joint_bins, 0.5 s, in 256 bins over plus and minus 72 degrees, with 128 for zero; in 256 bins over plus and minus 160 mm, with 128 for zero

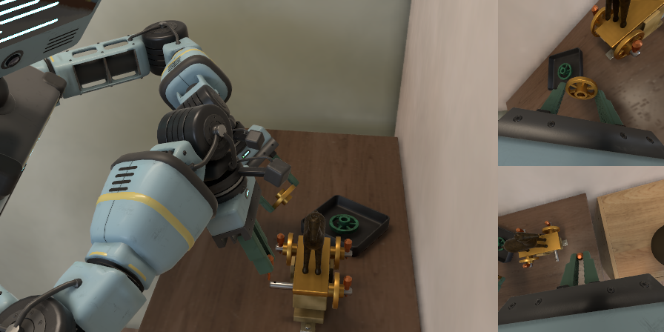R joints 127 45 -69 107 77 -104 -113, 560 -240 191, 42 -7 -91, -16 -99 0, 11. L joints 130 25 -93 106 -122 77 21, 603 54 107, 64 -8 -76, -70 -46 -54, 56. Torso joints 344. Base. Camera 523 -938 761, 2 86 -51, 100 -3 0

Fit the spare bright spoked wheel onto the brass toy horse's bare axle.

128 128 128 128 128 128 128 15 123 102 127 134 104 147 183 110 128 128 128 128
